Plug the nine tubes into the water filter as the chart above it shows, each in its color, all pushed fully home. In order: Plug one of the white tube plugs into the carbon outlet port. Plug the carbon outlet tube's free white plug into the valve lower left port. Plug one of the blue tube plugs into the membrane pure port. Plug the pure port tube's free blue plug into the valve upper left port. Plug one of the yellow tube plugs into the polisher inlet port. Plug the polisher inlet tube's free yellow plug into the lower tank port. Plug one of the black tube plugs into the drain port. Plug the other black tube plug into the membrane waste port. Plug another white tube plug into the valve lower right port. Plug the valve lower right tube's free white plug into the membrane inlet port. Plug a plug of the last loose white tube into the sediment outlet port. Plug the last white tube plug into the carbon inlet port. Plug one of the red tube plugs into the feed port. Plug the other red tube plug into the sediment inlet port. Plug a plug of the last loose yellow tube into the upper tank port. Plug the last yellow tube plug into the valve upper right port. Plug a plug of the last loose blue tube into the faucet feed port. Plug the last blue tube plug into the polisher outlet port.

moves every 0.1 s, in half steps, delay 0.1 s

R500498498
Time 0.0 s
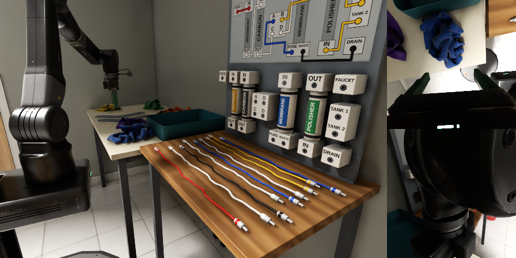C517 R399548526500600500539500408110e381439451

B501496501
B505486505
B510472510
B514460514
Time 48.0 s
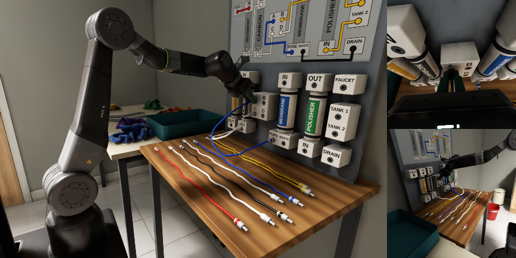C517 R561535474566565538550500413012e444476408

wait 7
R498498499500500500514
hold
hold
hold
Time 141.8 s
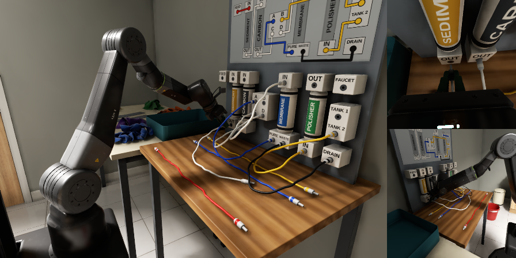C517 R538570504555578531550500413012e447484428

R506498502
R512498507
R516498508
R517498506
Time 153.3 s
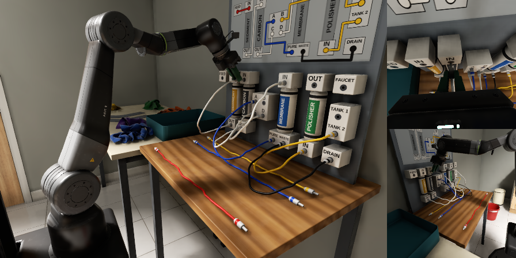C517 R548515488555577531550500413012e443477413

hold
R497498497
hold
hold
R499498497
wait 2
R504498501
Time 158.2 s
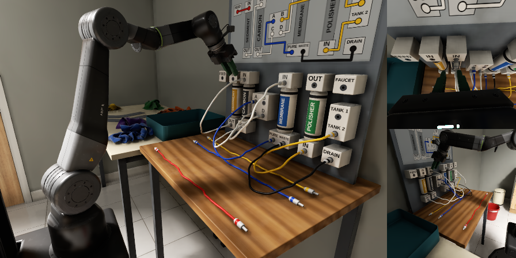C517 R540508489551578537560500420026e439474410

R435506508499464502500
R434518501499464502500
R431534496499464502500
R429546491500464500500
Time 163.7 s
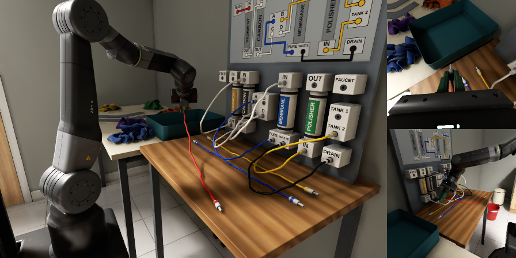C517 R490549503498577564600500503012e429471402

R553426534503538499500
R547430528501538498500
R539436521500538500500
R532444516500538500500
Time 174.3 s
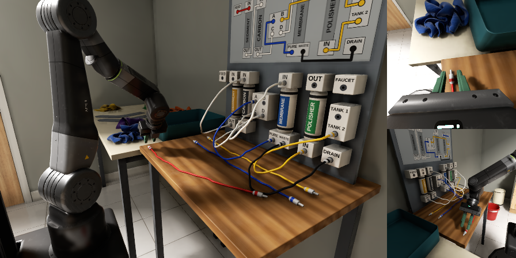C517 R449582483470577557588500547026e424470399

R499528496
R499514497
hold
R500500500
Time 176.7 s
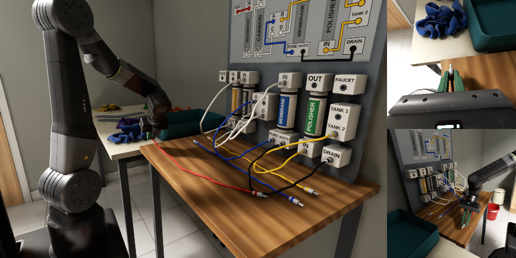C517 R452574483472577558590500544012e421469393

R538436514500538500500
R538446514502538501500
R538450514502538501500
R538450514500538500500
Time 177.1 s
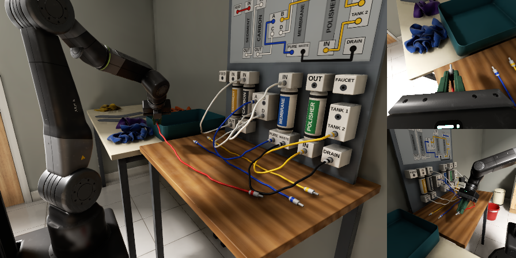C517 R460559486489577563598500518012e416468384

R534452517498538499500
R534454519497538501500
R534454519497538501500
R534454519497540501500
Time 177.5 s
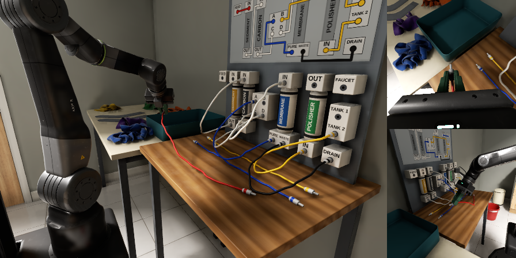C517 R468548490507577563599500489012e414468382

R531456520499540502500
R530456522499538502500
R530458522497538501500
R530458522497538501500
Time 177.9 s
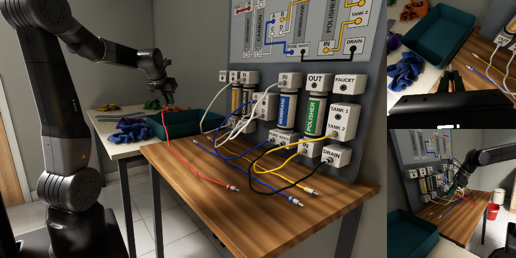C517 R475538494524579557592501460012e415468384

R532456522497538501500
R535456521497538501500
R542456524497538501500
R550454527498536499500
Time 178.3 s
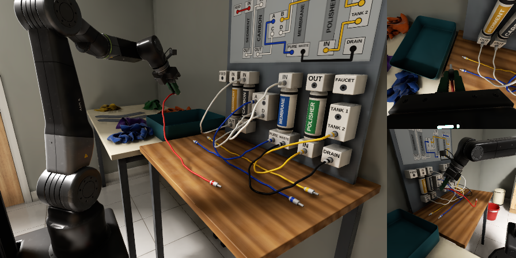C517 R482528500538580546576501435012e418469392

R565454532500534500500
R581456536501532498500
R591466536502522494500
R595474532505512493500
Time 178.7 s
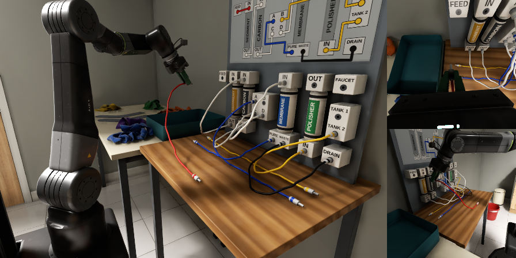C517 R496518507549581533557500418012e423471407

R593480532505508493500
R588488534504506495500
R577498534
R563502532
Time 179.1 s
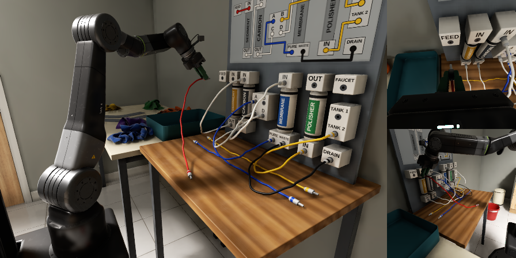C517 R516514515554578532550500414012e433477421

R547502524
R531498515
R515496505
hold
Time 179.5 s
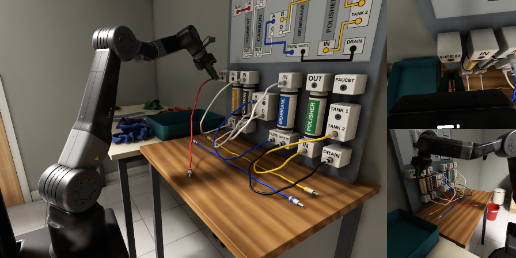C517 R528515521555578532550500413012e440483431

R499498497
hold
hold
hold
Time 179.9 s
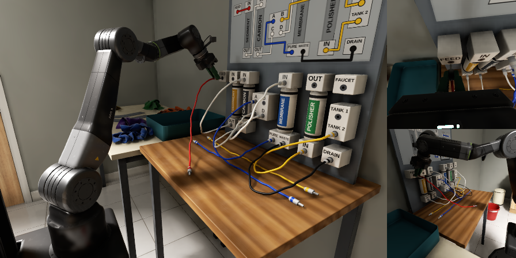C517 R528515522555577532550500414012e441483431

hold
R498496495
hold
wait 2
R506498502
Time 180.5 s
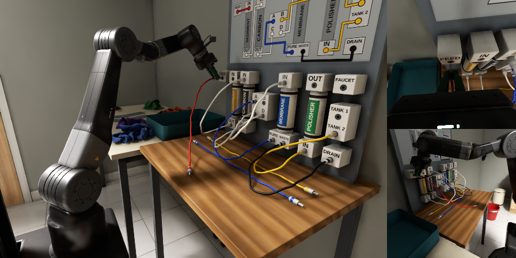C517 R528515522555577532550500414012e441483431

R513498505
R517500506
R515496505
hold
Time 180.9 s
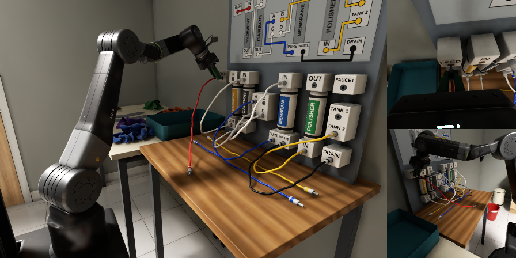C517 R530515523555578532550500413012e442485433

hold
R504500499
hold
R506500502
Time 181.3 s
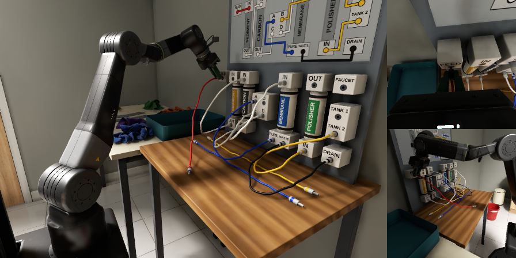C517 R531515523554578532550500414012e443485434

R513502505501500496500
R522504510504500495500
R531506514505500493500
R537506516
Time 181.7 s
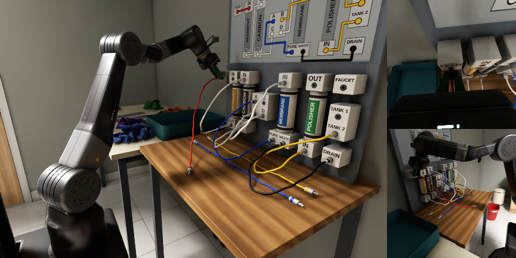C517 R532515524556577532550500413012e444486435

R535506515504500495500
hold
R524504511504500495500
R511502506503500497500
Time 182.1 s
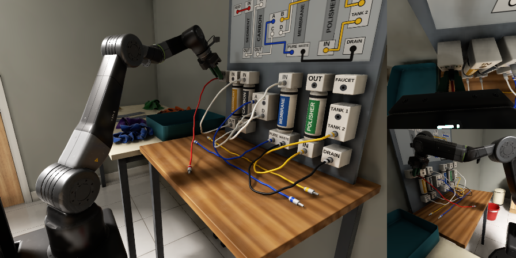C517 R533515524555577531550500413012e445487436

R502500501503500499500
R497498497500500500500
hold
R499498496
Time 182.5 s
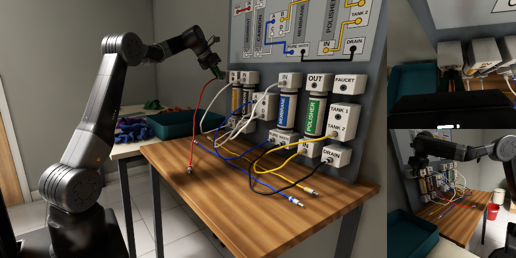C517 R533515524555577531550500413012e444486435

hold
hold
R499498496500500500514
hold
hold
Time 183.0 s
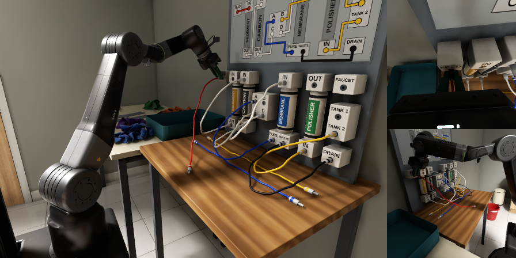C517 R533515524555577532550500413012e444486435

hold
hold
hold
R489490494
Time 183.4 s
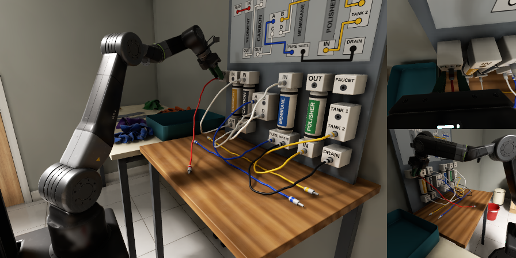C517 R532515524555577531550500413026e444486435

R476476485
R461454479503508499500
R451430478503518499500
R452436468501526498505
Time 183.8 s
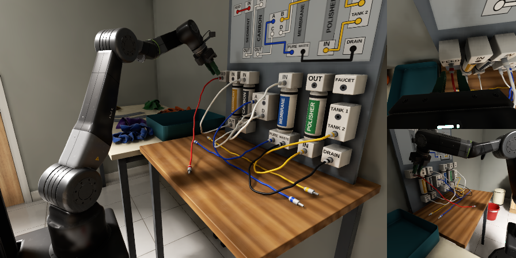C517 R526508521557577530546500411026e440483432

R464466446501534498500
R475498429502538501500
R480518416502538501500
R481530408499538502500
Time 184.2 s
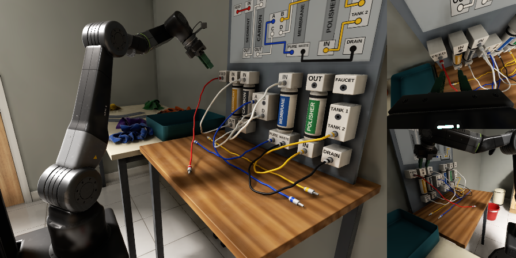C517 R519502509563576515522501402031e435479427

R481536406499538502500
R482542404501538503500
R483544400501538503500
R483546400501538504500
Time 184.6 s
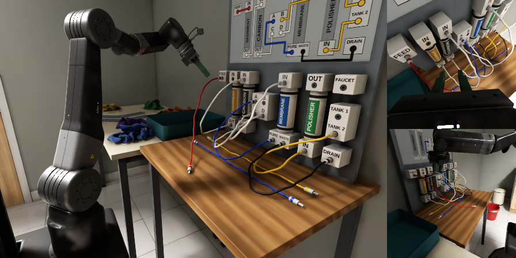C517 R515511488564577497493502400031e429474415

R483550400501538504500
R483550400501538503500
R481550399501538503500
R483552402501538504500
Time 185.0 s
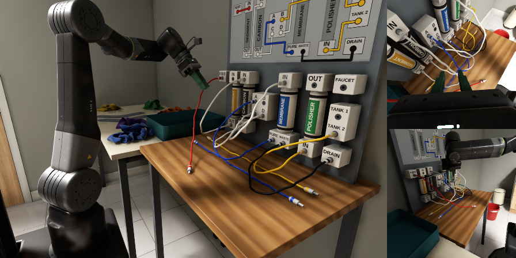C517 R512522466559578480465503407031e426471404

R483554407501538504500
R481554412499538504500
R480556414499538502500
R480558420499538502500
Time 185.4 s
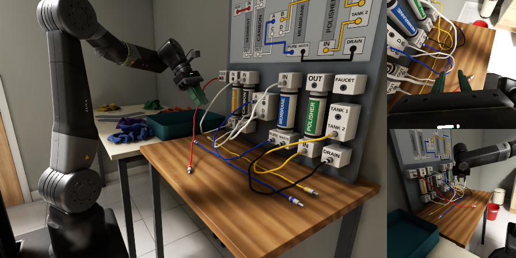C517 R508535446548580464439501421031e424470398

R480558427499538502500
R478560437499538502500
R478564443499538502500
R479566454497536501500
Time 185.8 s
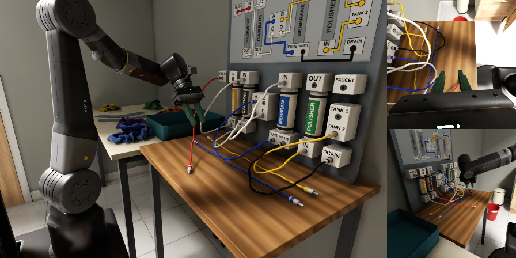C517 R504548430535580452419501442031e424470396

R478568466496536501500
R478572485496538499500
R478578503496538499500
R480570514494532498500
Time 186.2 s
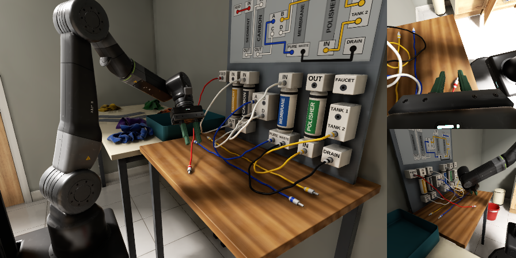C517 R499564425520579442405500467031e429471403

R484554520494524498500
R490534516498514499500
R495514507
hold
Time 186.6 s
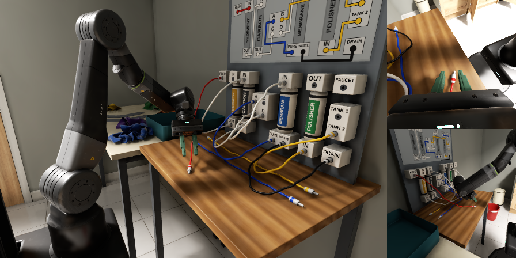C517 R496575428511576436402500483031e437475414

hold
R499498497500500500500
R498504499504502501497
R498514499510504502500
